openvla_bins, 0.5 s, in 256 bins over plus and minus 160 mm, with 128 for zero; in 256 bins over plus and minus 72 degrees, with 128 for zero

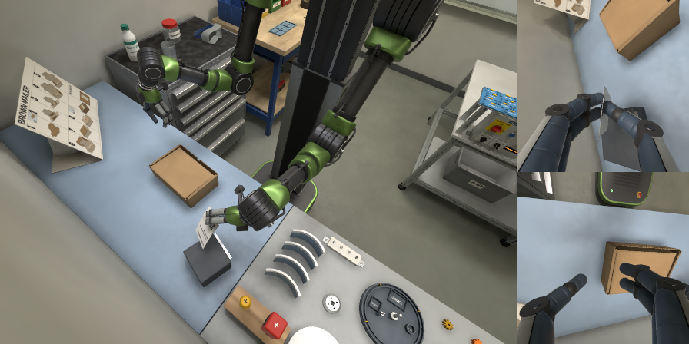R -386 -201 933, 9 73 68, 88 27 -40, 44, tips 0 -31 145, 12 31 147, -12 30 147. L -139 142 717, -81 19 56, 59 22 78, 0, tips 0 7 145, 12 -6 146, -12 -6 146. Base. Camera 1711, 7 -57 -82

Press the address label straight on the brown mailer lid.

102 221 94 145 133 149 77 128 128 128 128 127 128 128 128 128 76 51 179 130 114 122 0 128 128 128 128 128 128 128 128 128 128 128 128
